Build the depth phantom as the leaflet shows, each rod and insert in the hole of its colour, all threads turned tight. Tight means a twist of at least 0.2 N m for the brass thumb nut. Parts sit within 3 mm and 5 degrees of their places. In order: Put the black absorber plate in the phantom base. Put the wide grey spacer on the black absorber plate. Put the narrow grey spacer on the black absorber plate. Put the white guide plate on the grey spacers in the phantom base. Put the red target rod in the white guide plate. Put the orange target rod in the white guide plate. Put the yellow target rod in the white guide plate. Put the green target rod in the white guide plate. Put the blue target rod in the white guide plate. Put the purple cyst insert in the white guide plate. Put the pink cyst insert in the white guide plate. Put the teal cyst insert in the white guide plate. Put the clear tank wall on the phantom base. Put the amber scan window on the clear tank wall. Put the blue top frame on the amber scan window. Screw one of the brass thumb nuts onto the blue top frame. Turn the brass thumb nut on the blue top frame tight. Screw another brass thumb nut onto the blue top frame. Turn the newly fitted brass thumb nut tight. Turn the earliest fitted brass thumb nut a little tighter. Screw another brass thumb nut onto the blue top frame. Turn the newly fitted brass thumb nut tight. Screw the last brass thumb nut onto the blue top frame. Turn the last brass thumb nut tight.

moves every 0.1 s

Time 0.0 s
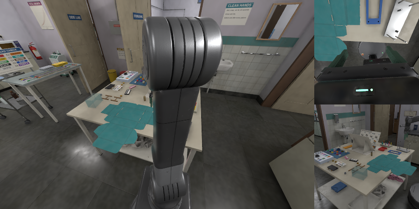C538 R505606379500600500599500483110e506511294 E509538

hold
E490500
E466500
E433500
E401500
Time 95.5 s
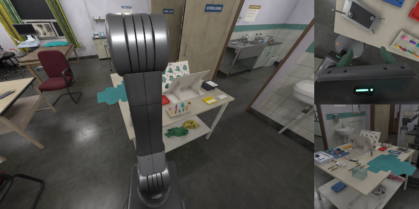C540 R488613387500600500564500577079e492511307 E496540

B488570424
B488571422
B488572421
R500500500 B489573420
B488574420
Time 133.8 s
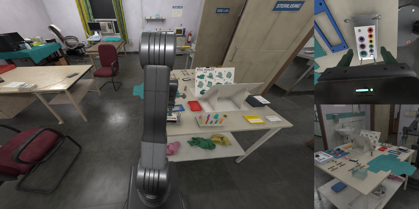C540 R524639396500600499493499400079e500520332 E496540

R519458497500504500500
R535473494500508500500
R547487491500511500500
R552495490500511500500
R552499490500511500500
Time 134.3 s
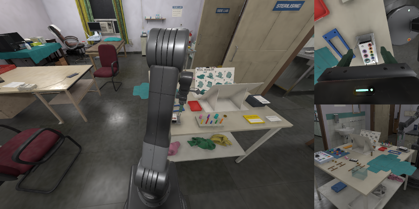C540 R545629392499600500477500403079e506518326 E496540

R552500491500512500500
R552500491500512499500
R553500490500512499500
R552500490500512499500
R552500490500512499500
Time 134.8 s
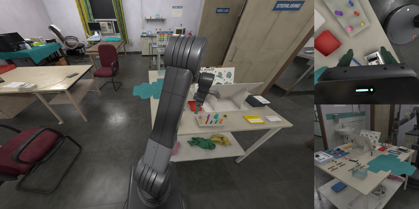C540 R571629388499600500458500409079e519522329 E496540

R551501490500512499500
R551503490500512500500
R544510492500510500500
R531522494500507499500
R517526496500504499500
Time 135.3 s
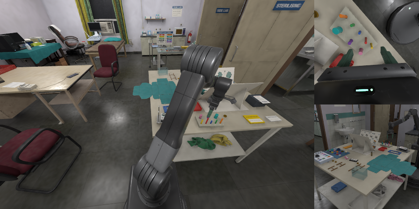C540 R596636383499600500441499419079e533529333 E496540

R506520498
R500511499
hold
hold
R499499499
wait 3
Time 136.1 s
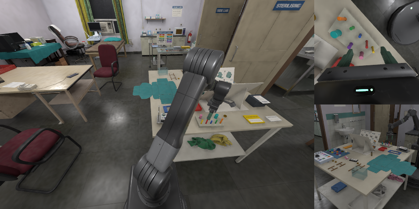C540 R597641383500600500440500420079e535531335 E496540

R498499499
hold
hold
hold
R499508500500500500460
R498517501500500500460
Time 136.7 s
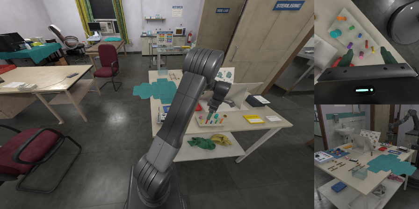C540 R596641383500600500440500420079e536531336 E496540

R498521500500500500460
R498519499500500500460
R499516499500500499471
R499513499
R499507499
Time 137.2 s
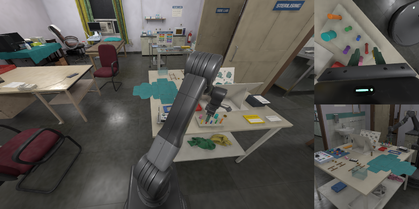C540 R596652383500600499440500420037e538535339 E496540

hold
hold
hold
hold
R499499499501500500478
hold
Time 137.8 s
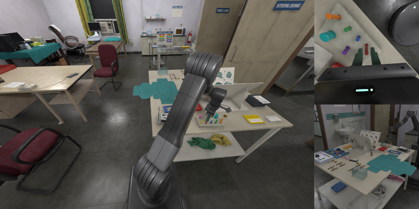C540 R596652383500600500440500420020e538535339 E496540

hold
hold
hold
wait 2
R499497499
R499492499
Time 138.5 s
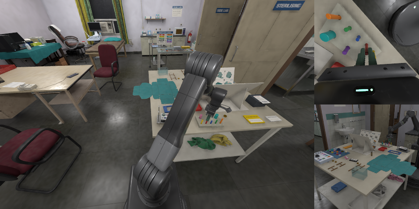C540 R596652383500600500440500420009e538535339 E496540

R500484500
R500472500
R499456499
R499445498
R499441498
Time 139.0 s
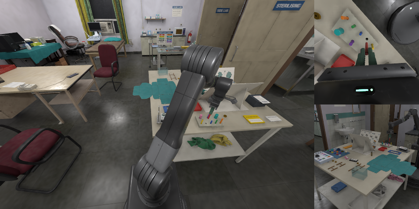C540 R596631383500600501440501420009e533529333 E496540

R492446500499498501500
R479454502499495501500
R463468504500491500500
R450484505500487500500
R443495505500485500500
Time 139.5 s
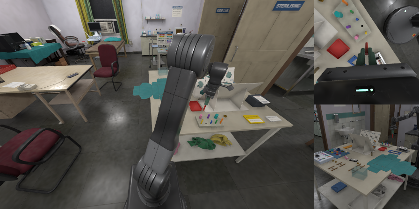C540 R579614386500600500453500412009e521520325 E496540

R442499506500484500500
R442500506500484500500
R442500506500485501500
R442499506500485501500
R442500506500485501500
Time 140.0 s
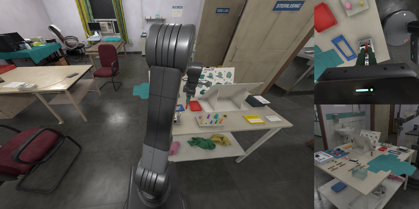C540 R549614390500600500481500402009e507515318 E496540

R450511505500487501500
R463528504501490500500
R478542502501494500500
R491546500
R498540500
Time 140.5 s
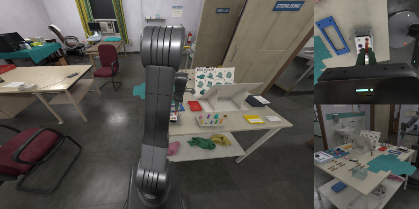C540 R535632391500600500493500400009e503517323 E496540

R500527500
R500514499500500500500
hold
R500500499
hold
hold
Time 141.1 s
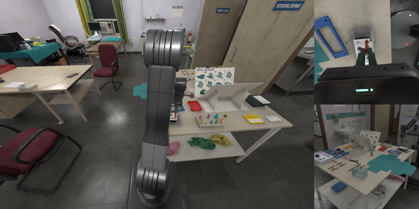C540 R535638391500600500493500400009e504519328 E496540

R500503499
R500506498
R500508498
R499508499
R499511499
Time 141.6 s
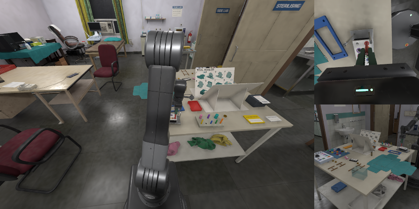C540 R535641391500600500493500400009e504519330 E496540

R499513499
R500512499
R500509500
R500505499
hold
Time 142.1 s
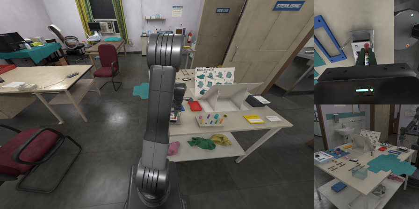C540 R535647391500600500493500400009e505521334 E496540

hold
R499499499500500500513
hold
hold
hold
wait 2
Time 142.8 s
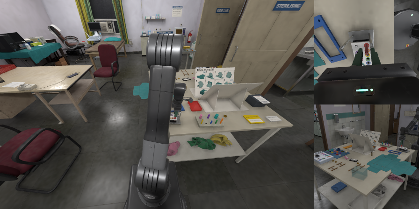C540 R535646391500600500493500400022e505521334 E496540

R500498499
R500490499
R500478499
R504463499500501500500
R511454498500502500500
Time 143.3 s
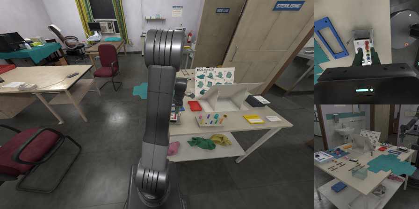C540 R536635391500600500492500400022e504519328 E496540

R528463496500506500500
R545479495500511500500
R556493496500513500500
R558498495500513500500
R557500495500513500500
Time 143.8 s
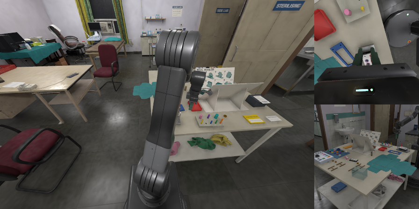C540 R562627389499600500473500404022e512519326 E496540

R557500495500513500500
R557500495500513499500
R557500495500513499500
R556499494500513499500
R556499495500513499500
